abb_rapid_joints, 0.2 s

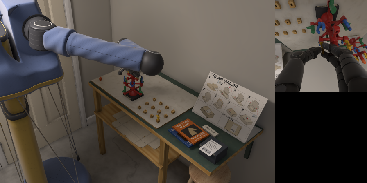R joints 82 50 -105 132 -53 -51 63, 665 -152 223, 59 17 -79, -10 98 14, 0, tips 0 -10 176, 15 12 178, -15 10 177. Torso joints 894. Base. Camera -224 -1682 1300, 42 71 -57, 86 -51 -1
MoveAbsJ [81.6,50.5,-104.9,132.4,-52.6,-51.2,62.8], vmax, fine, tool0;
g_MoveTo 0.0;
Set_thumb [0.0,-9.7,176.5];
Set_index [15.2,11.6,178.1];
Set_middle [-15.2,10.0,177.5];
Set_torso [894.0];
Set_base [0.0,0.0,0.0];

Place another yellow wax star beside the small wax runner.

MoveAbsJ [81.6,50.5,-104.9,132.4,-52.5,-51.2,62.8], vmax, fine, tool0;
g_MoveTo 1.2;
Set_thumb [0.0,-11.7,176.5];
Set_index [15.2,13.6,178.1];
Set_middle [-15.2,13.0,177.5];
